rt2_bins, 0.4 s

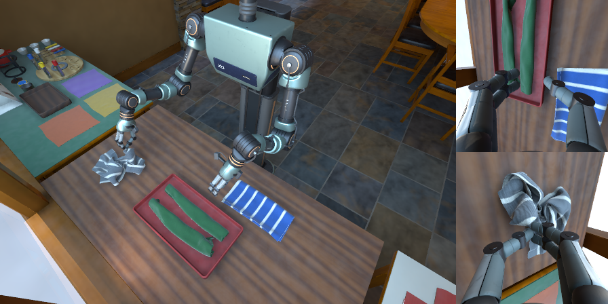R 585 -308 881, 46 7 -88, 88 0 47, 0, tips 0 -6 143, 12 6 145, -12 5 145. L 513 220 952, 41 -21 -89, -91 1 -42, 39, tips 0 28 146, 12 -28 147, -12 -28 147. Base. Camera 831 515 1724, -49 -38 -78, -62 79 0

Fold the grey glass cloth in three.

0 126 130 138 130 123 130 255 128 128 128 128 128 128 128 128 128 128 128 128 128 128 128 175 128 128 128 128 128 128 128 128 128 128 128 128
